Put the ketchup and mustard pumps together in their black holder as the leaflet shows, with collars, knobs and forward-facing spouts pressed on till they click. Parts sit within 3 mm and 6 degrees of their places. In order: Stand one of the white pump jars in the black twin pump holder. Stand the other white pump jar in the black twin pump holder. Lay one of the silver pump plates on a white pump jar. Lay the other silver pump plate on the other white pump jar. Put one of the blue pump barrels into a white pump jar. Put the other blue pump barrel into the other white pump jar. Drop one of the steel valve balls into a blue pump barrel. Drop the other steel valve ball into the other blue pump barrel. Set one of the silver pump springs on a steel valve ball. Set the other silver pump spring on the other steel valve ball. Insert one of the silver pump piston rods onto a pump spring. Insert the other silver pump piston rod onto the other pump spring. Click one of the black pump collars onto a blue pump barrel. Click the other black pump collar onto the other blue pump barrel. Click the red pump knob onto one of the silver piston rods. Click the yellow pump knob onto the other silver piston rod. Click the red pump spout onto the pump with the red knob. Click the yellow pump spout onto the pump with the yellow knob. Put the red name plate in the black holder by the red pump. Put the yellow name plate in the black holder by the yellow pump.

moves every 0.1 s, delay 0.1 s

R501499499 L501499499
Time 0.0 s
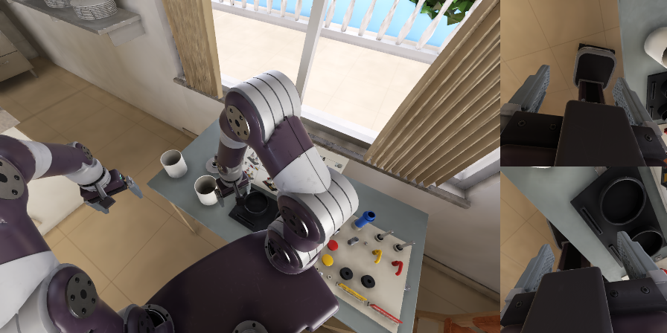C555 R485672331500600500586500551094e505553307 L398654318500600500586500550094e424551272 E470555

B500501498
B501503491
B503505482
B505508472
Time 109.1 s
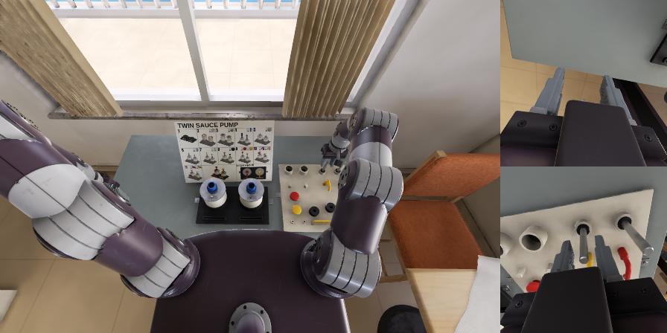C558 R589702377500600500600500501033e574595332 L384670315500600500600500503054e414555291 E500558

hold
hold
hold
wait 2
R501488499
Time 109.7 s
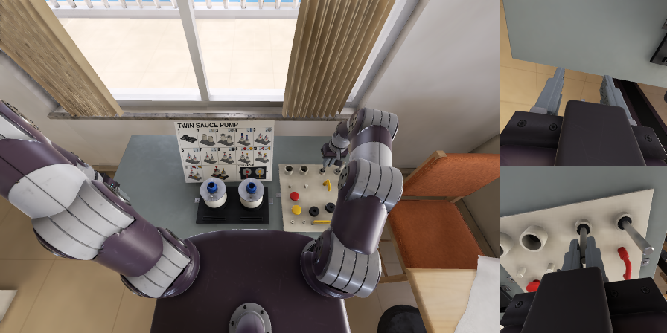C558 R589702377500600500600500501011e574595332 L384670315500600500600500502054e414555291 E500558

R499478499
R493474497
R483477494
R470479490
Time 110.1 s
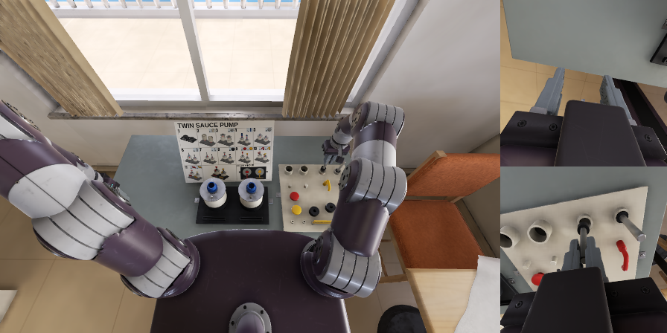C558 R587695376501600500600499501011e573589330 L383670315500600500600500503054e414555291 E500558

R460480487
R453481484
R451480484
R450480484
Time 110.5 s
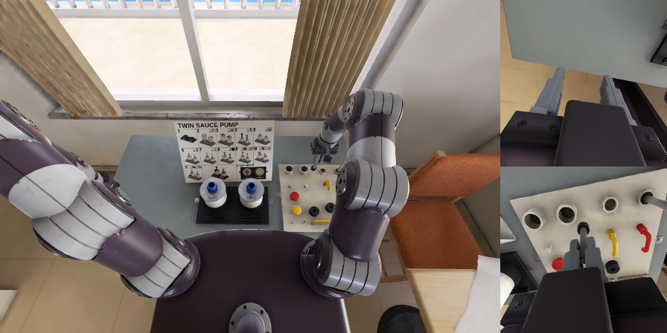C558 R573688371501600500600499501011e563578327 L384670315500600500600500503054e414555291 E500558

R451480484
R451481484
R451480484
R450480484
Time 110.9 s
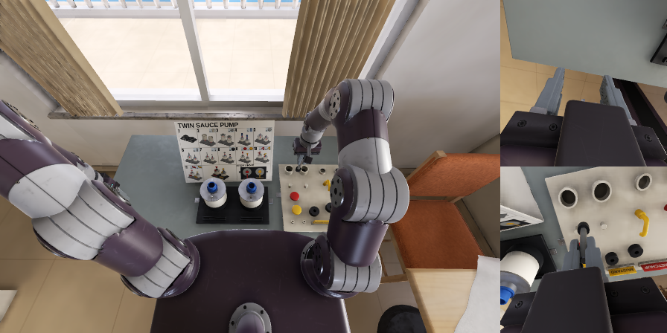C558 R550679364501600500600499501011e551569322 L384670315500600500600500502054e414555291 E500558

R450480484500500501500
R451481484
R451481484
R450481484
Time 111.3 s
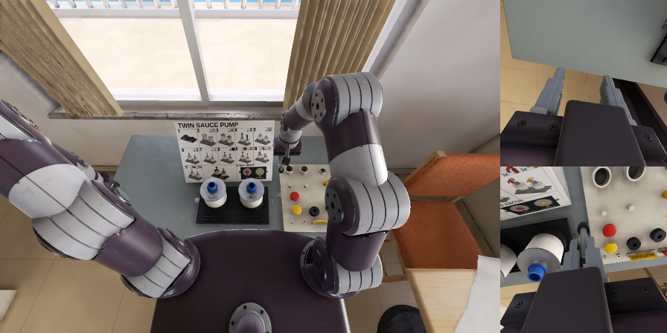C558 R530671357501600501600499501011e540561315 L384670315500600500600500502054e414555291 E500558

R450482484
R449486483
R449488483
R448491483
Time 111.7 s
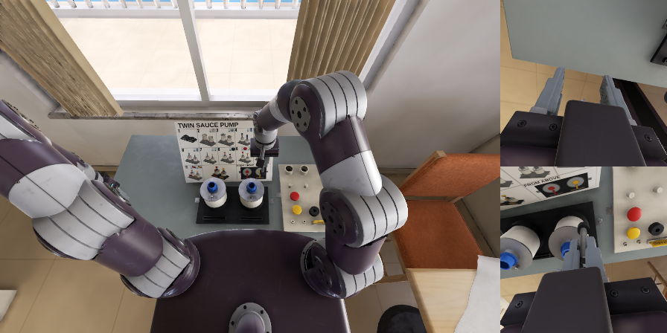C558 R509665350501600500600499501011e529557308 L384670315500600500600500502054e414555291 E500558

R448493484
R448494483
R447494483
R449494483
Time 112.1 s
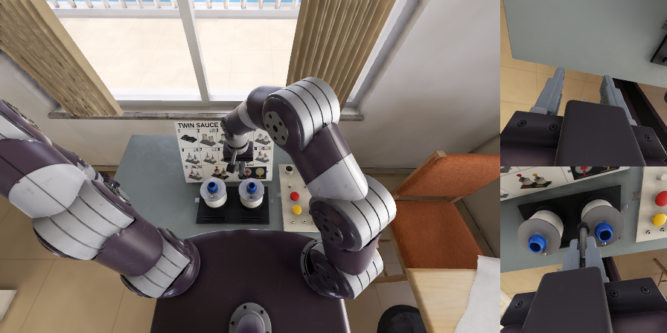C558 R488662343501600500600499501011e519558304 L384670315500600500600500502054e414555291 E500558

R453494485
R462495488
R473497491
R486498495
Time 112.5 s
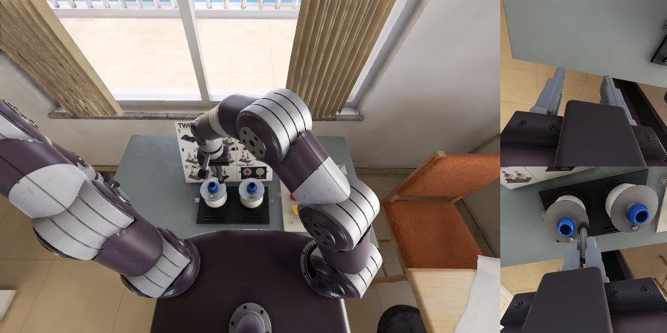C558 R470660338501600500600499501011e510560301 L384670315500600500600500502054e415555291 E500558

hold
hold
hold
R492503498
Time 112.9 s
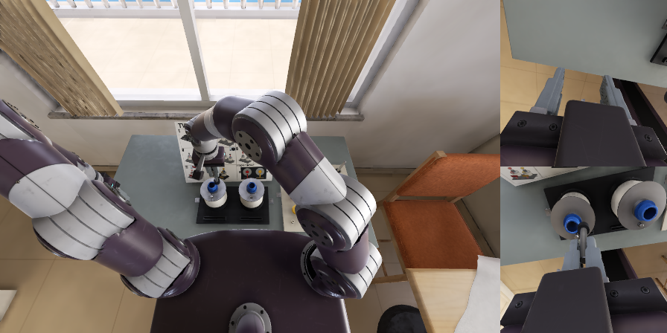C558 R467660337500600500600500501011e508561300 L384670315500600500600500502054e415555291 E500558

R484506497
R484509496
R490509497
R496508498
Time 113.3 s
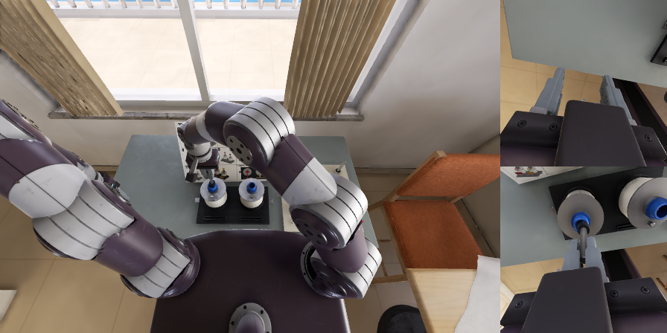C558 R463662336501600499600499501011e505564301 L384670315501600500600499503054e415555291 E500558

R500506499
R502504499
hold
hold
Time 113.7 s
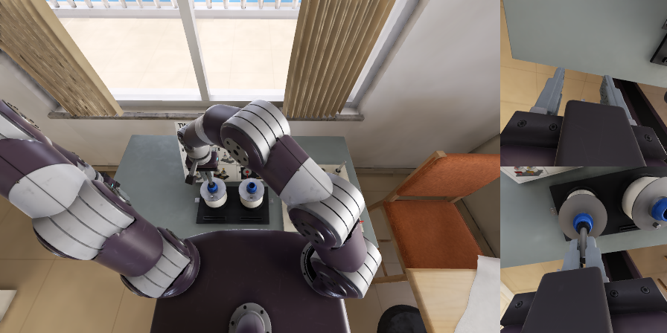C558 R461665336500600500600500501011e503566301 L384670315500600500600500502054e415555291 E500558

hold
R500508499
R500517499
R500521499
R500520500
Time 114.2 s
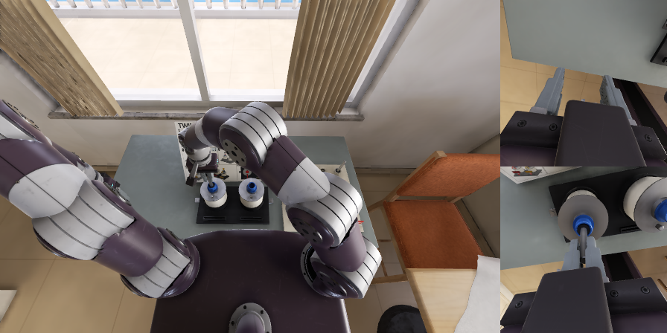C558 R461669336501600499600499501011e502568302 L384670315500600500600500503054e415555291 E500558

R501516499
R501511499501500500513
hold
hold
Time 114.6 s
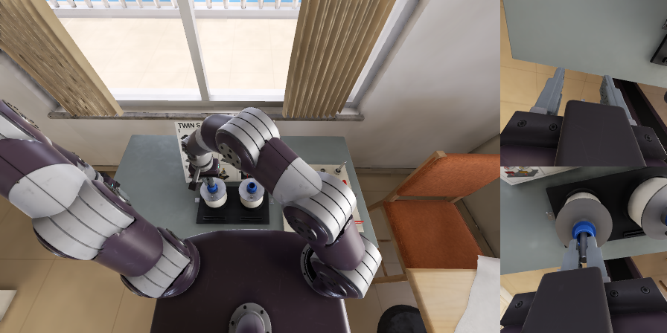C558 R461676336501600500600499501024e500573304 L384670315501600500600499502054e415555291 E500558

hold
hold
hold
hold
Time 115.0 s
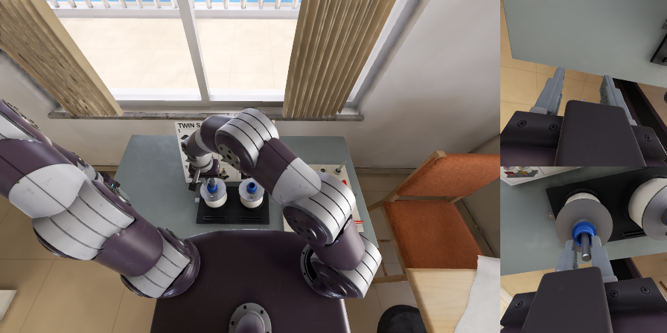C558 R461676336501600500600499501024e500573304 L384670315501600500600499502054e415555291 E500558

hold
hold
R501485499
R503472500
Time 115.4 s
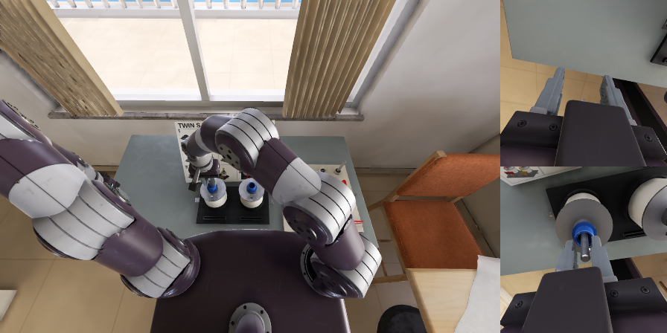C558 R461676336501600500600499501024e500573304 L384670315501600500600499502054e415555291 E500558

R510468502
R521474504
R535485507
R546497511499500500508
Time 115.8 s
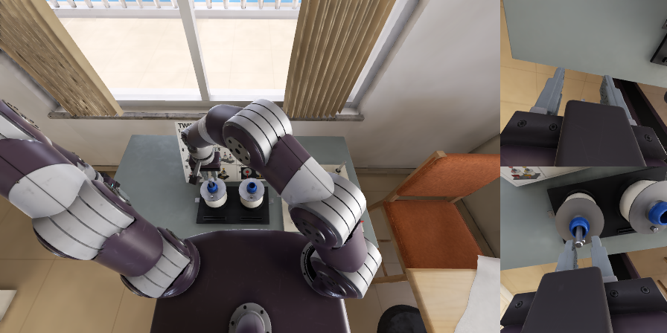C558 R465665338500600500600500501024e505565302 L384670315501600500600499503054e415555292 E500558

R553505512
R556508513
R558510513
R558510513
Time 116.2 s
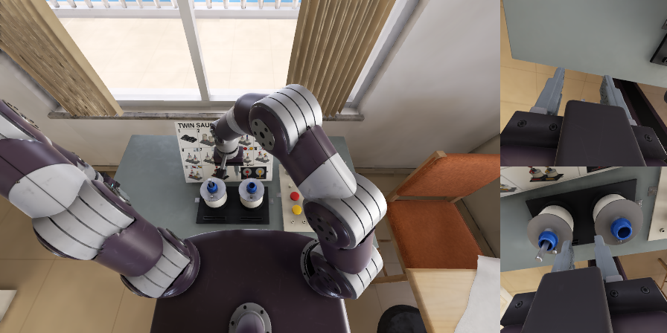C558 R485666343500600500600500501032e516561305 L384670315501600500600499503054e414555291 E500558

R558510513
R558510513
R558511513
R558511513
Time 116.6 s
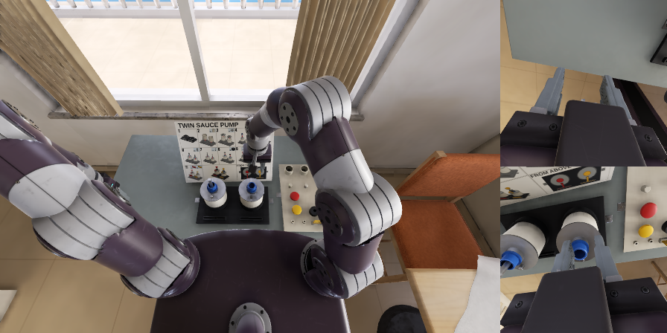C558 R508671349500600499600500501032e527560310 L384670315501600500600499503054e414555291 E500558

R558511513
R558511513
R557511513
R557511514
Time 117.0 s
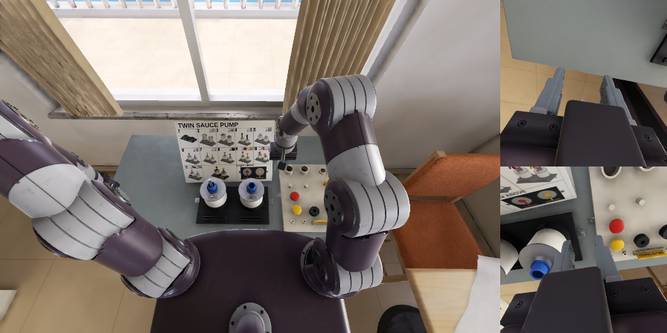C558 R528675355500600499600500501032e539563315 L384670315501600500600499503054e414555291 E500558

R558511514
R558510514
R558510513
R558511513
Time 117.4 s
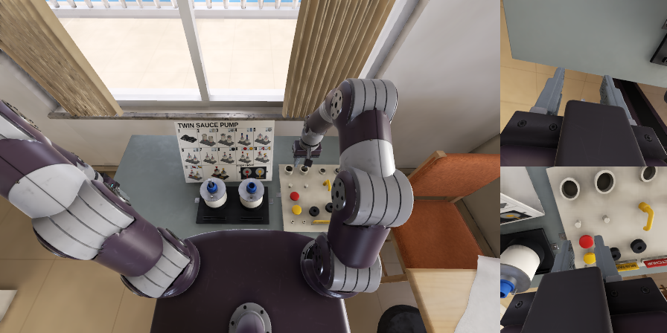C558 R552679361500600499600500501032e553568320 L384670315501600500600499503054e414555291 E500558

R558512514
R558511514
R557511513
R557511514
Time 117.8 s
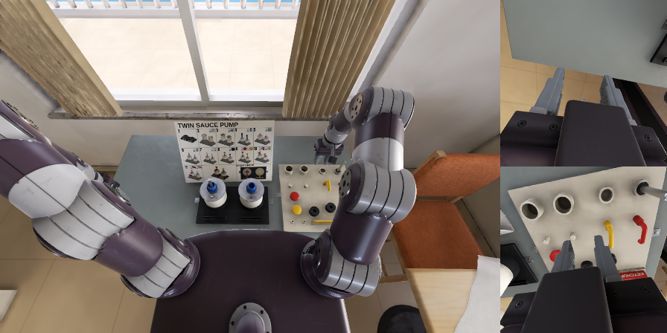C558 R575684367500600499600500501032e566576324 L384670315501600500600499502054e414555291 E500558

R556511513
R553511512
R543509510
R531506507
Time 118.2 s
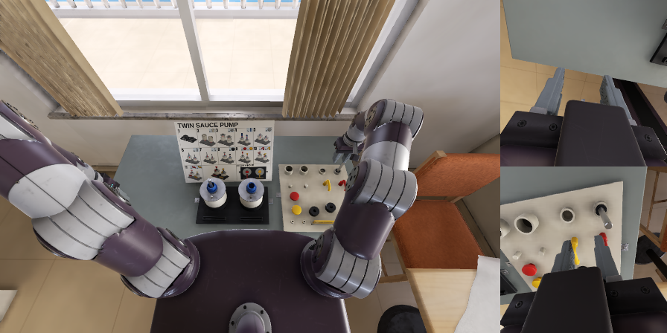C558 R600689374500600499600500501032e579587327 L384670315500600500600500502054e414555291 E500558

R517502504
hold
hold
hold
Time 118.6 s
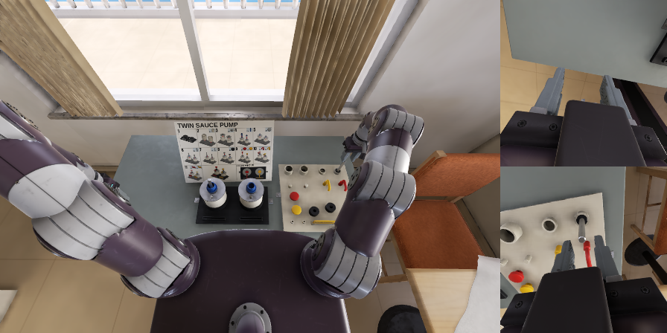C558 R608690376500600500600500501032e583592327 L383670315500600500600500503054e414555291 E500558

hold
hold
R500508500
R499517501
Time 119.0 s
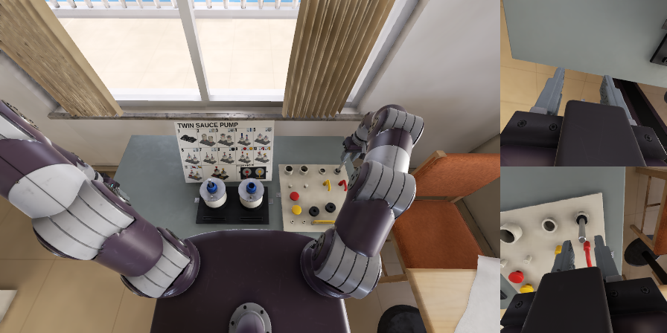C558 R608691376501600500600499501032e583592327 L383670315500600500600500502054e414555291 E500558

R499521500
R500519499
R500517499
R500515499
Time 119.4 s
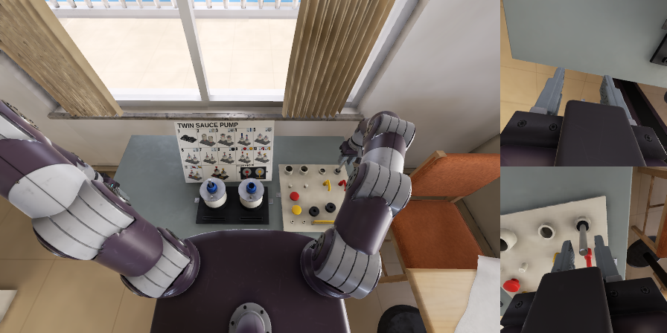C558 R608699377500600500600500501032e584598328 L383670315500600500600500502054e414555291 E500558

R500509499
hold
hold
R499499499500500500468
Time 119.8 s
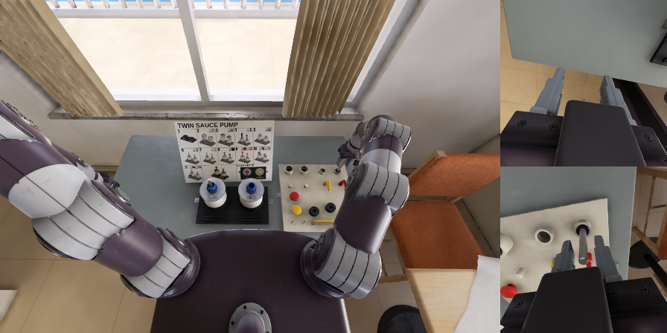C558 R608703377501600500600499501032e584602329 L383670315500600500600500503054e414555291 E500558

hold
R500499499
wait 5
R499499499
hold
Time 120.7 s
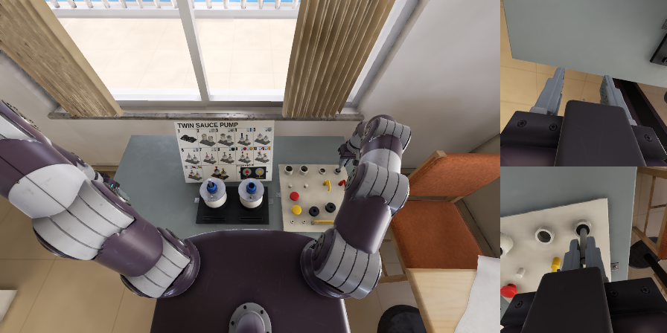C558 R608703377501600500600499501011e584602329 L383670315500600500600500503054e414555291 E500558

hold
hold
R500487499
R499476498
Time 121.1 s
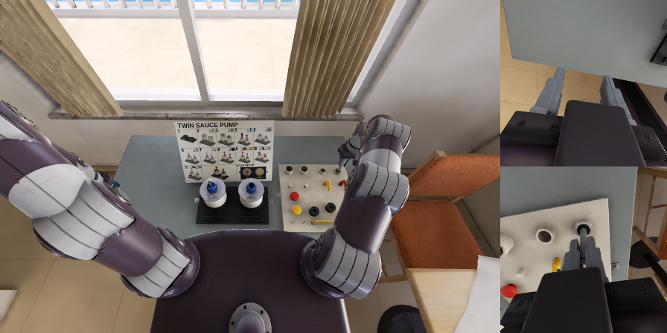C558 R608702377500600500600500501011e584602329 L383670315500600500600500502054e414555291 E500558

R492474495
R481478492
R468481487
R457481484
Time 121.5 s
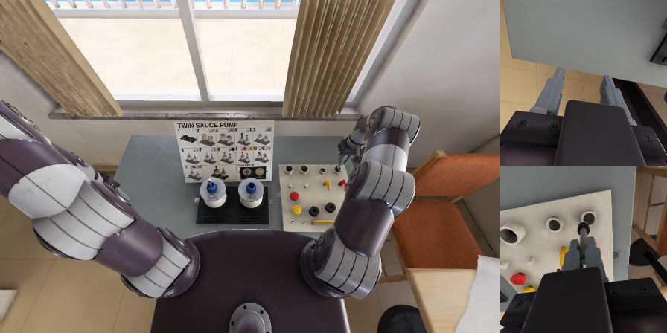C558 R603693375501600500600499501011e581592328 L383670315500600500600500503054e414555291 E500558

R450482481
R448481480
R448481480
R449481480
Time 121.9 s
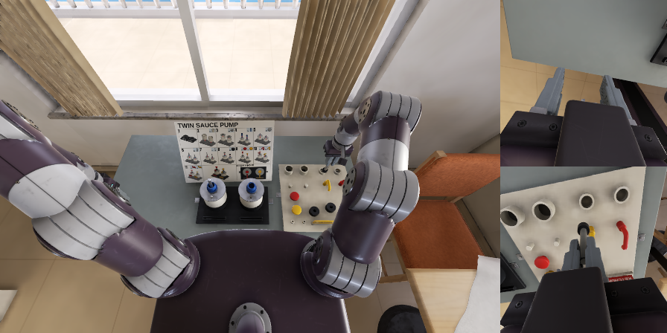C558 R583685367502600500600498501011e570578324 L384670315500600500600500503054e414555291 E500558

R449482480
R449482480
R448482480
R448482480
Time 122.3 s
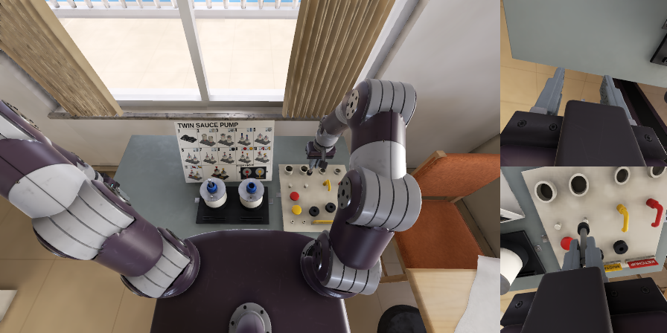C558 R562678359502600500600498501011e558567319 L384670315500600500600500503054e414555291 E500558

R449482480e471479486 Le501500500
R449482480
R449482480
R449482480
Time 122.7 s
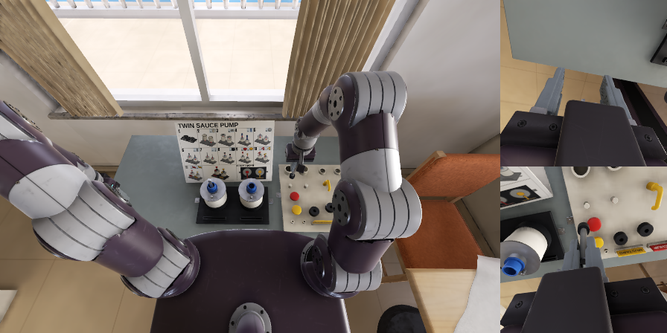C558 R541671350502600500600498501011e545559312 L384671315500600500600500503054e414555291 E500558

R449482480
R449482480
R451483481
R456484483
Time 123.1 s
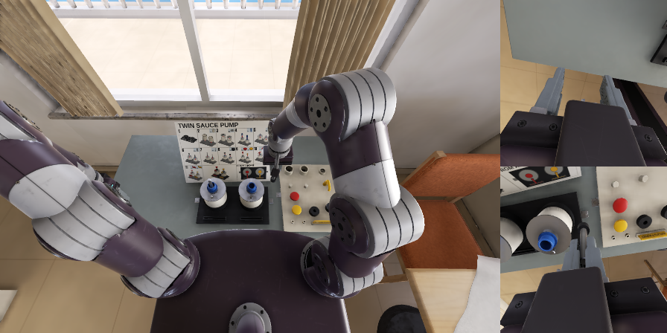C558 R520664342502600500600498501011e535553304 L384671315500600500600500503054e414555291 E500558

R467487487
R478490491
R489494495
hold
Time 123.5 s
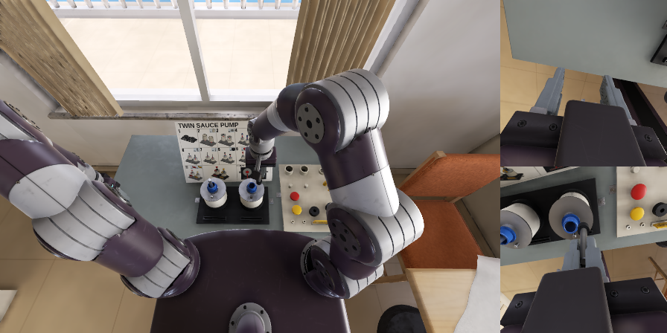C558 R508660337501600500600499501011e529551298 L384671315501600500600500502054e415555291 E500558

hold
hold
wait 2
R502500499
hold
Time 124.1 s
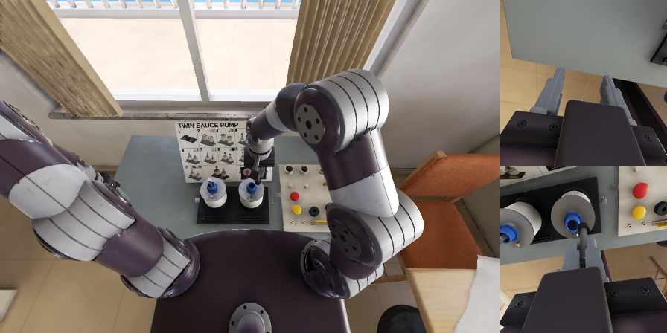C558 R507659337500600499600500501011e529551298 L384671315501600500600499503054e414555291 E500558

hold
hold
R493504499
R485509498
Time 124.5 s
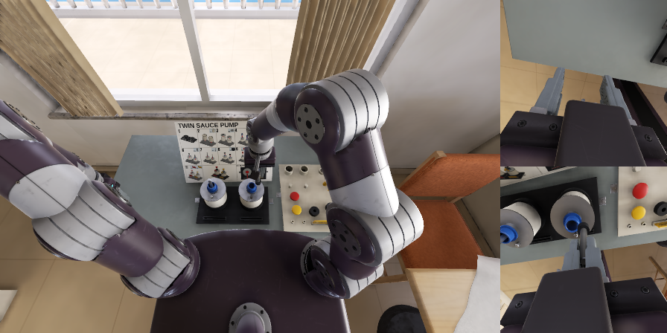C558 R507660337500600499600500501011e529551298 L384671315501600500600500502054e414555291 E500558

R485511497
R490510498
R496509499
R500508499
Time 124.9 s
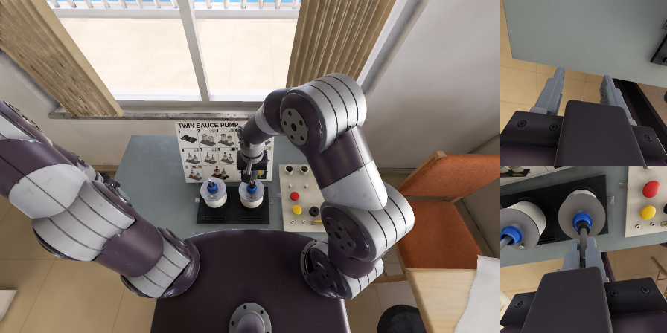C558 R501664337501600499600499501011e525554300 L384671315501600500600499503054e415555291 E500558

hold
hold
R501499499
hold
R501501499
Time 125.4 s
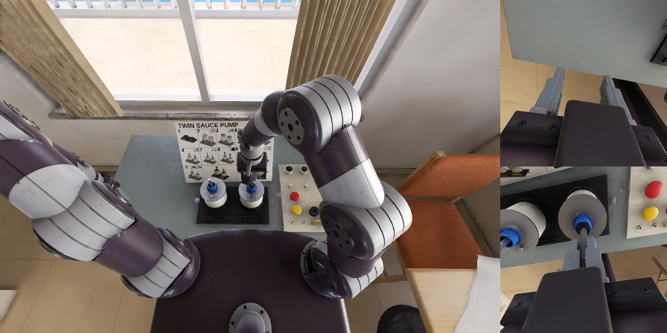C558 R501666337500600499600500501011e524555301 L384671315501600500600499503054e414555291 E500558

R501508499
R501517499
R501522499
R501522499
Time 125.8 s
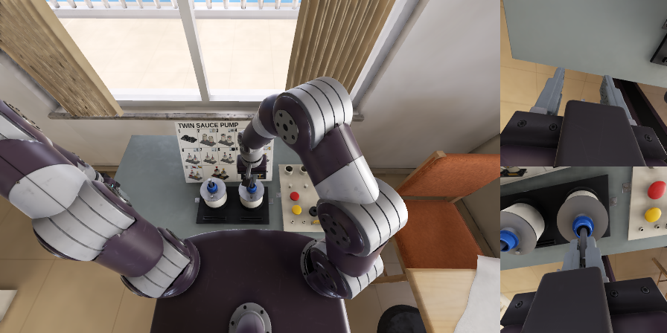C558 R501670337501600499600499501011e523557303 L384671315500600500600500502054e414555291 E500558

R502516498
R502510498501500500513
R501505499
R501501499
